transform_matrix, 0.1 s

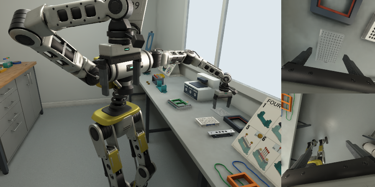R 356 -315 432, 0 0 -100, 0 -100 0, 110. L 363 611 52, 0 0 -100, -57 -82 0, 99. Base. Camera 740 -666 604, -62 70 -35, 75 67 0
right matrix: 1.000 0.000 0.001 0.356 0.000 -1.000 0.001 -0.315 0.001 -0.001 -1.000 0.432; gripper: 0.110
left matrix: 0.820 -0.572 -0.002 0.363 -0.572 -0.820 -0.004 0.611 0.001 0.004 -1.000 0.052; gripper: 0.099
base: 0.000 0.000 0.000

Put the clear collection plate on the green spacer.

left matrix: 0.815 -0.580 -0.001 0.366 -0.580 -0.815 -0.004 0.608 0.001 0.004 -1.000 0.028
